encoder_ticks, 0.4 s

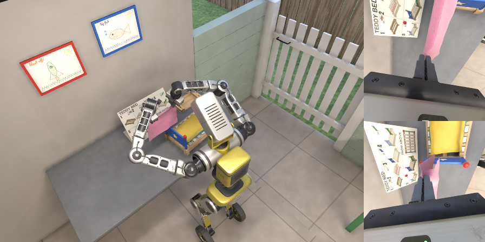R joints 121 7 -83 74 99 -100 143, 468 20 431, 34 1 -94, -91 -26 -33, 2. L joints 122 45 -84 97 98 -104 -35, 460 215 430, 36 3 -93, -93 -4 -36, 2. Torso joints 401. Base. Camera -561 621 1606, 56 -36 -75, -60 -79 -7
3430,2128,1100,2889,3179,908,3680,2,3438,2565,1093,3150,3168,862,1651,2,401,0,0,2048

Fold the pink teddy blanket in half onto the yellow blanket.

3409,2230,1094,2905,3159,908,3570,3,3428,2418,1082,3059,3143,881,1719,3,400,0,0,2048
